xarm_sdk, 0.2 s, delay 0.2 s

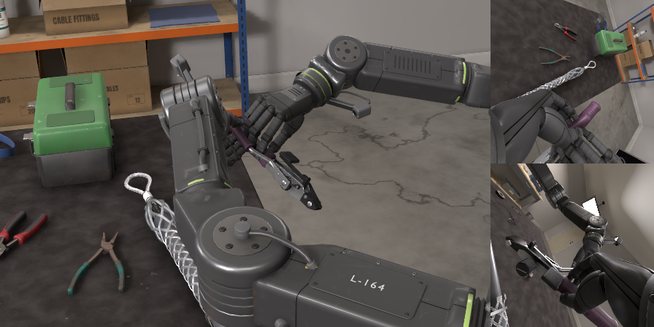R 606 -126 281, 34 46 -82, 0 87 49, 17, tips 14 24 104, 19 54 105, 4 53 105, -11 53 102, -23 50 91. L 641 -99 322, -7 -98 -19, -59 -12 80, 8, tips 13 -28 104, 18 -49 104, 3 -48 106, -11 -48 102, -24 -46 92. Camera -4 800 802, 51 -74 -44, -83 -56 -4
right.set_servo_cartesian([606.0, -126.0, 281.3, 149.3, 17.3, 169.7])
right.set_gripper_position(184)
right.move_thumb(13.6, 23.6, 104.2)
right.move_index(19.3, 54.0, 105.3)
right.move_middle(3.6, 53.2, 104.8)
right.move_ring(-10.5, 52.7, 102.0)
right.move_little(-22.6, 50.1, 91.5)
left.set_servo_cartesian([641.1, -99.4, 322.3, 103.6, -34.9, -11.7])
left.set_gripper_position(81)
left.move_thumb(12.7, -28.1, 103.8)
left.move_index(17.7, -49.0, 104.1)
left.move_middle(3.1, -47.8, 105.6)
left.move_ring(-10.8, -48.2, 102.0)
left.move_little(-23.9, -46.0, 91.7)

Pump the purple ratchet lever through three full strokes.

right.set_servo_cartesian([605.5, -125.7, 281.5, 149.5, 17.3, 169.8])
right.set_gripper_position(30)
right.move_thumb(14.8, 52.2, 92.1)
right.move_index(17.4, 37.2, 99.3)
right.move_middle(3.8, 46.8, 102.0)
right.move_ring(-10.5, 49.7, 101.0)
right.move_little(-22.7, 49.8, 91.4)
left.set_servo_cartesian([582.8, -98.7, 363.3, 111.0, -69.9, -28.9])
left.set_gripper_position(0)
left.move_thumb(13.9, -46.1, 97.5)
left.move_index(16.8, -40.9, 101.3)
left.move_middle(3.7, -39.9, 101.8)
left.move_ring(-9.9, -43.8, 100.2)
left.move_little(-23.6, -45.1, 91.5)
